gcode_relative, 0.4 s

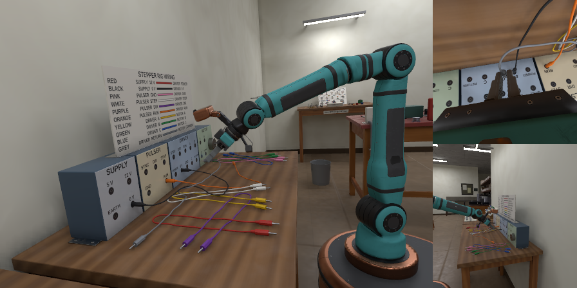R 594 402 82, 65 34 -68, -45 89 1, 11. Camera 3 1161 310, 58 -80 -18, -81 -57 -9

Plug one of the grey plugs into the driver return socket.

G91 G1 X48.0 Y-71.9 Z-16.7 A0.2 B-0.8 C-6.6 S0.0
